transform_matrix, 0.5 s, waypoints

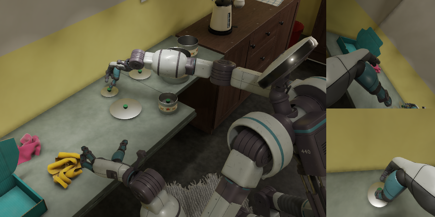R 1051 269 70, 10 48 -87, 99 -16 3, 23, tips 21 28 153, 22 88 155, 9 54 93. L 412 648 313, 88 -43 -20, -43 -90 6, 119, tips 21 13 152, 30 -130 154, 6 -130 154. Base. Camera -382 1009 1205, 60 -47 -64, -62 -79 0
right matrix: 0.122 0.987 0.104 1.051 0.862 -0.157 0.483 0.269 0.493 0.030 -0.870 0.070; gripper: 0.023; thumb: 0.021 0.028 0.153; index: 0.022 0.088 0.155; middle: 0.009 0.054 0.093
left matrix: 0.205 -0.426 0.881 0.412 -0.028 -0.903 -0.429 0.648 0.978 0.063 -0.197 0.313; gripper: 0.119; thumb: 0.021 0.013 0.152; index: 0.030 -0.130 0.154; middle: 0.006 -0.130 0.154
base: 0.000 0.000 0.000

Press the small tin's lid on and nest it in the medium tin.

right matrix: 0.122 0.987 0.105 1.053 0.862 -0.158 0.482 0.271 0.492 0.031 -0.870 0.038; gripper: 0.016; thumb: 0.021 0.032 0.153; index: 0.022 0.085 0.155; middle: 0.008 0.054 0.093
left matrix: 0.205 -0.426 0.881 0.412 -0.028 -0.903 -0.429 0.648 0.978 0.064 -0.197 0.313
